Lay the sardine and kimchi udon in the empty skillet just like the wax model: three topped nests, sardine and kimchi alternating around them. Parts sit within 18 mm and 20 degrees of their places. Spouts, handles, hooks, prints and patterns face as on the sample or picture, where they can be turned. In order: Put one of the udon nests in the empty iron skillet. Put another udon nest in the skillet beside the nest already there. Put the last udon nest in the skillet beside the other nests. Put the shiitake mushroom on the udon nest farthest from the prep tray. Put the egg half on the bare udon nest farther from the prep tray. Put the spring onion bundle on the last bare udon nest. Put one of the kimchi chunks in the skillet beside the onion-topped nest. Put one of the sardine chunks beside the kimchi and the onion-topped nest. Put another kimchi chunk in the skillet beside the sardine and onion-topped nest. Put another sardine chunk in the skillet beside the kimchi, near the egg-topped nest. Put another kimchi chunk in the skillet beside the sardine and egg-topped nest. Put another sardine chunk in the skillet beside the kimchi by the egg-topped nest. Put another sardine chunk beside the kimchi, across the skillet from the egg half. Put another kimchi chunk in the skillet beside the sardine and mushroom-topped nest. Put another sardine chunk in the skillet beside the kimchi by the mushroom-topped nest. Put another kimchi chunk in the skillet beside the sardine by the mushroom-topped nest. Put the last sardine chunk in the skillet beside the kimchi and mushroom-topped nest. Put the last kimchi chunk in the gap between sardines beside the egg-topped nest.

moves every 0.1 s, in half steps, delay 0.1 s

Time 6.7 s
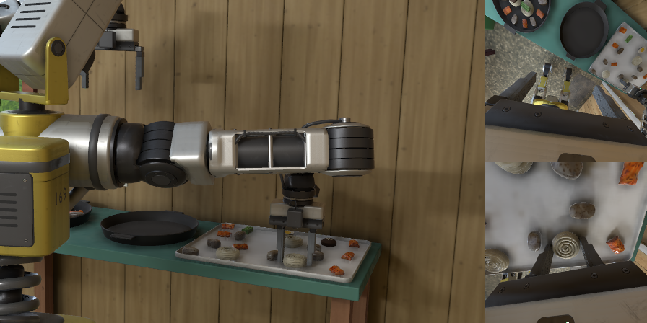C509 R532602563500600500597500476051e544531494 L428514593500600500600500493110e368487564

hold
R500500500500500500497
R500500500500500500496
R500500500500500500508
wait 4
R500488500
R498476501
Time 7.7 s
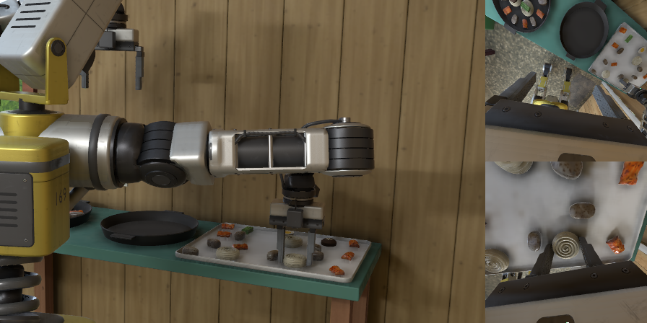C509 R532602563500600500597500476050e544531494 L428514593500600500600500493110e368487564

R483458512
R467450527
R442462546
R424480559
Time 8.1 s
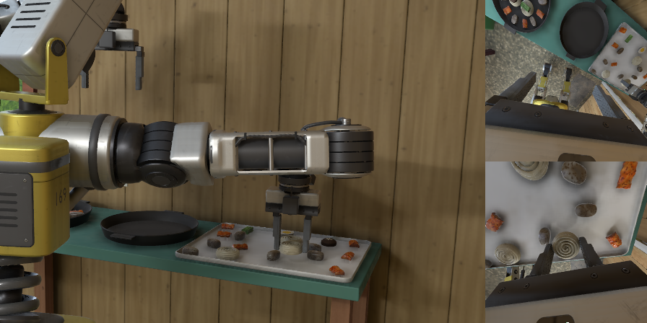C509 R529594566500600500597500476050e544532496 L428514593500600500600500493110e368487564

R416492567
R416498568e485554601
R414500567e475548602 Le501494496
R414500567e466542601
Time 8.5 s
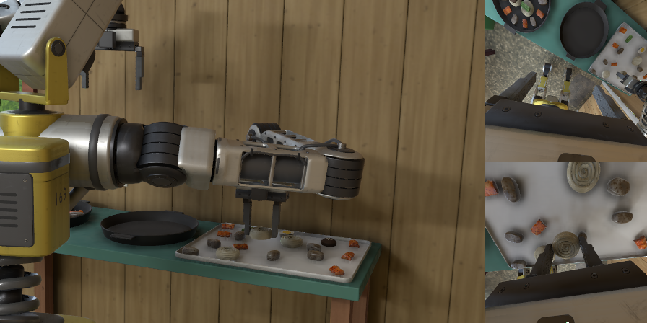C509 R512592579500600500597500476050e543545515 L428514593500600500600500493110e368488564

R414502567
R416500567
R414500567500500500500e446514592
R414500567e444500586
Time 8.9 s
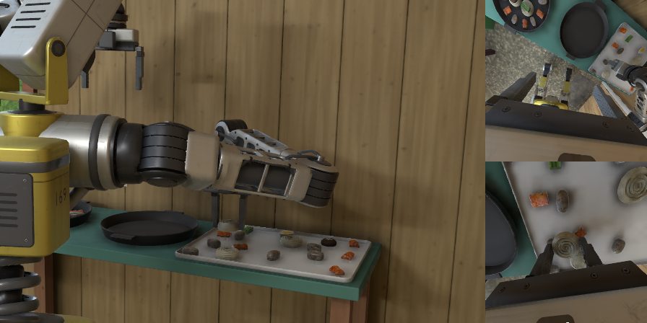C509 R493592593500600499597500476050e534553536 L428514593500600500600500493110e368487564

R416500567e438494582
R416500567e436484576
R414500567e428484573
R414500567
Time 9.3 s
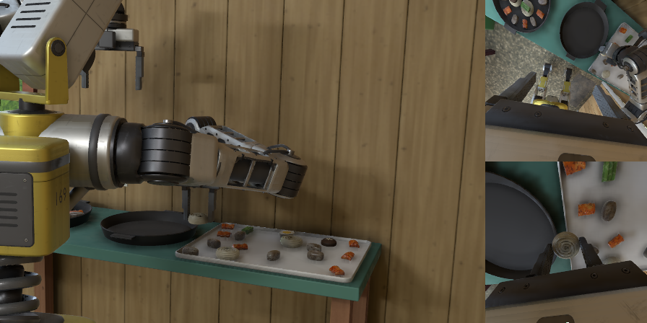C509 R475592608500600499597499476050e520551554 L428514593500600500600500493110e368487564

R415502565
R419508563
R429522555
R443538544
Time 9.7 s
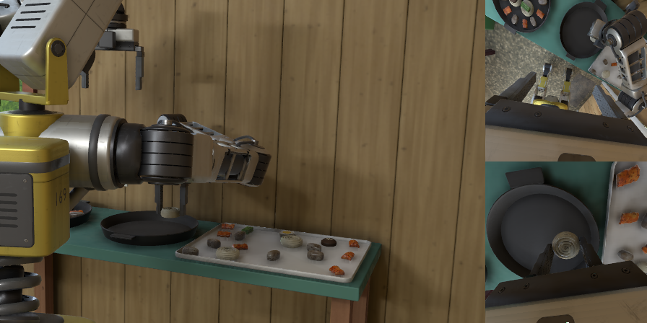C509 R457592622500600499597499476050e502549568 L428514593500600500600500493110e368487564

R471542525
R491536510
R501526502
R500516500500500500511
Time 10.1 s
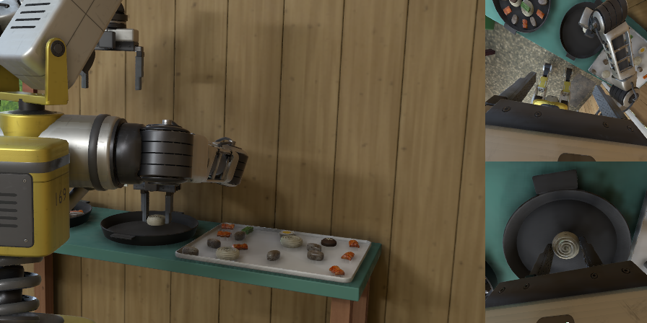C509 R449600628500600499597500476050e493551571 L428514593500600500600500493110e368487564

R502508499
hold
hold
hold
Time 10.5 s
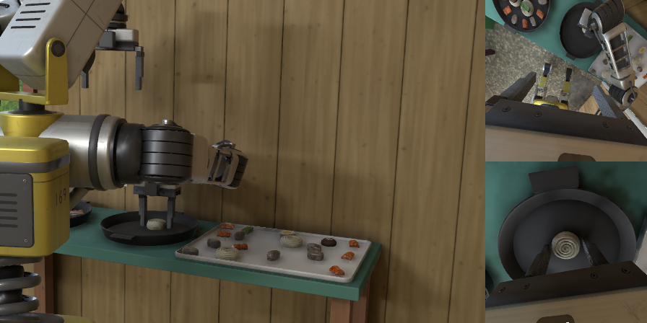C509 R449602628500600500597500476061e493552571 L428514593500600500600500493110e368487564

hold
R500486500
R504472499
R521456493
R543452484500500500503
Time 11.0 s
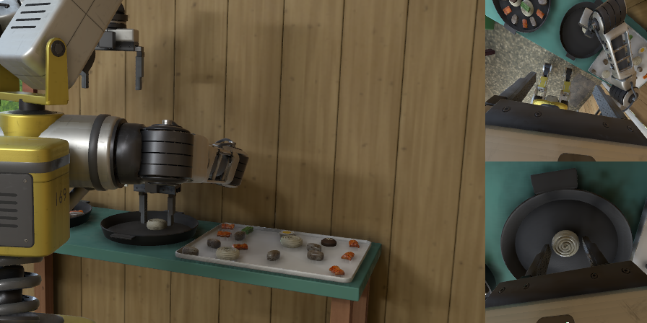C509 R450600628500600500597500476061e493551571 L428514593500600500600500493110e368487564

R574462475
R595482468
R604494465
R603498463
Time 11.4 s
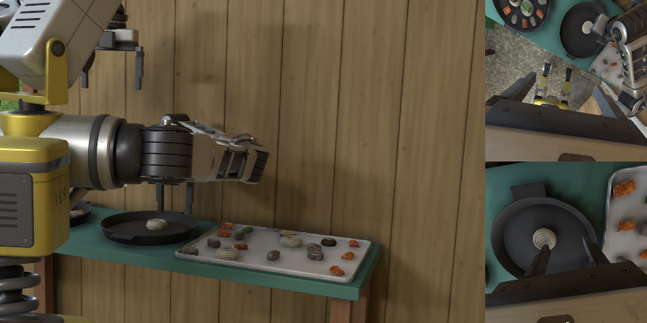C509 R464592623500600500597500476064e506548566 L428514593500600500600500493110e368487564

R603500463
R606502464
R606502464
R603500463
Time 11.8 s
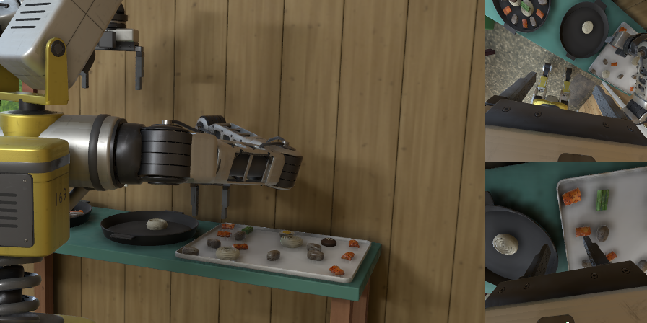C509 R486592615500600500597500476064e522548554 L428514593500600500600500493110e368487564

R603500463
R604500465
R606500464
R604500465
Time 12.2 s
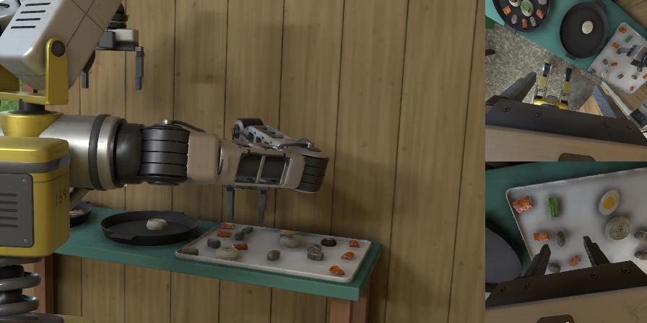C509 R508592607500600500597500476064e533547540 L428514593500600500600500493110e368487564

R597500467
R585502471
R556508480
R528516490
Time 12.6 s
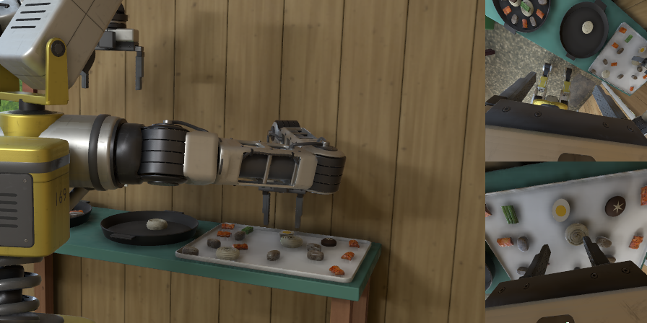C509 R529592600500600500597500476064e539545529 L428514593500600500600500493110e368487564

R508518497
R502514499
hold
R500502500
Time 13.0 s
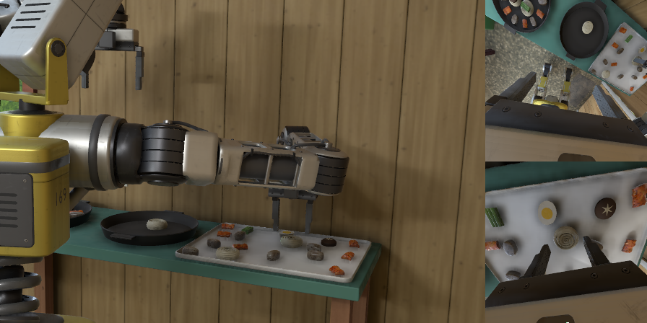C509 R533595599500600500597500476064e539545528 L428514593500600500600500493110e368487564

hold
hold
R501510502500500500497
R503522501500500500496
R503528501
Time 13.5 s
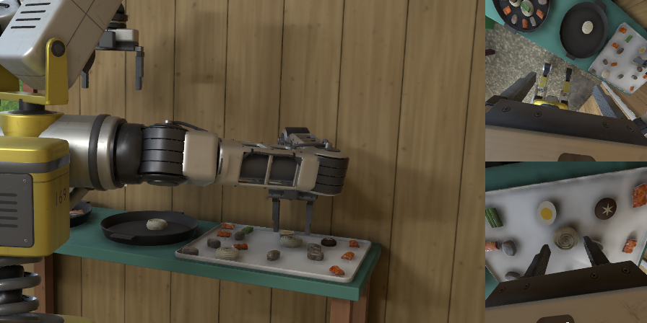C509 R533597599500600500597500476060e539546528 L428514593500600500600500493110e368487564

R502528499500500500497
R500522500
R500514500500500500497
R500506500
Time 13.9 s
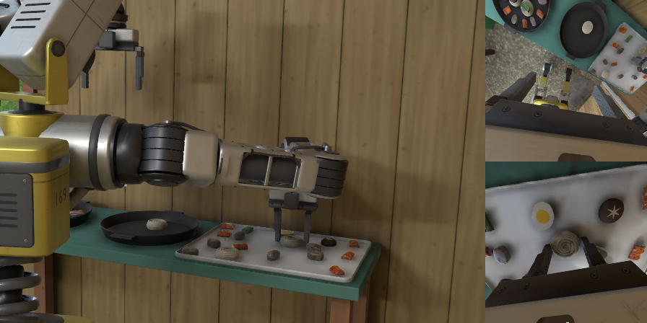C509 R533602599500600499597500476057e539547527 L428514593500600500600500493110e368487564

R500502500500500500497
hold
R500500500500500500497
hold
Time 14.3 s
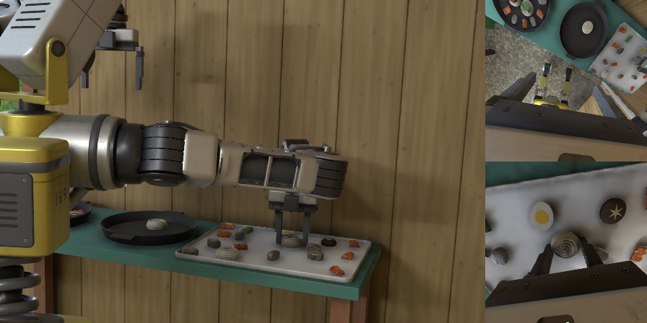C509 R533602599500600499597500476051e539547528 L428514593500600500600500493110e368487564

hold
hold
R500488500
R496474501
R480456503
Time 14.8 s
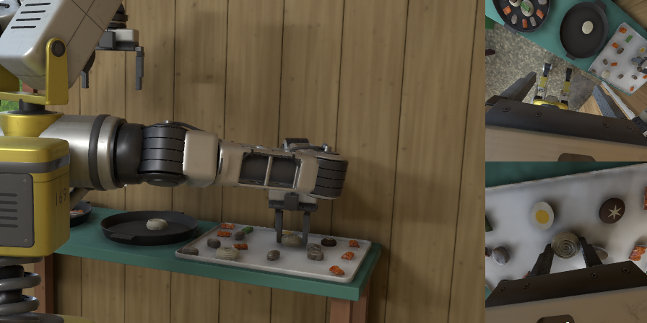C509 R533601599500600499597500476050e539547527 L428514593500600500600500493110e368487564

R456450507
R426462514
R404482517
R394494519
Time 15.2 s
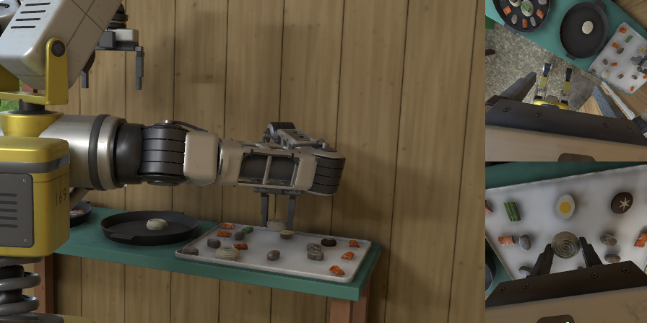C509 R522593601500600500597500476050e538546531 L428514593500600500600500493110e368487564

R392498520
R392500520
R392500520
R392500518
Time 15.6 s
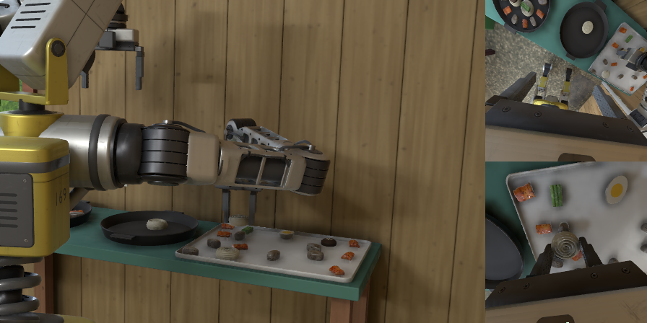C509 R499592605501600499597499476050e532548541 L428514593500600500600500493110e368487564

R392500518
R392500520
R392500520
R392502520
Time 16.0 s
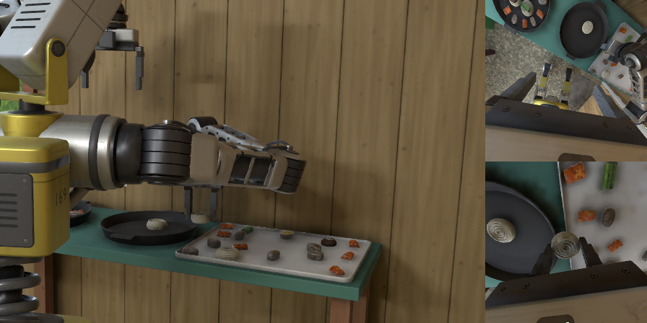C509 R476592609501600499597499476050e522550553 L428514593500600500600500493110e368487564

R396508518
R410522515
R430538512
R460542508
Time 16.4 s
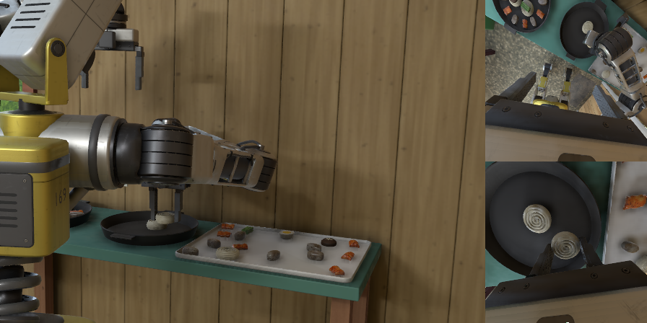C509 R455595613501600499597499476050e508552564 L428514593500600500600500493110e368487564

R486536503
R500524500
R502516499501500502511
hold
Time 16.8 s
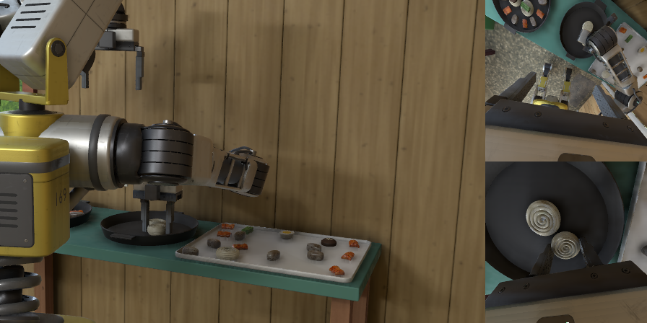C509 R452602613500600499597500476050e504555565 L428514593500600500600500493110e368487564

hold
hold
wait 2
R500488500
R502476499
